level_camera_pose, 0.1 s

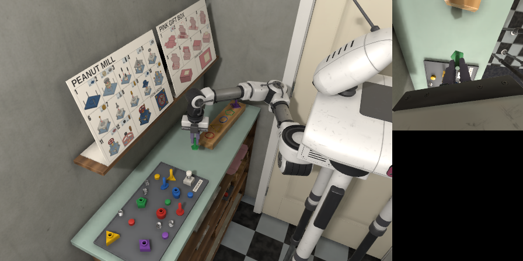R 4 873 983, 0 100 0, 99 0 -11, 11. Base. Camera 1015, 1 64 77, 100 -1 0
R501718496500600500599500489011 B500500500

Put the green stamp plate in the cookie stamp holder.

R507718507500600501599500486000
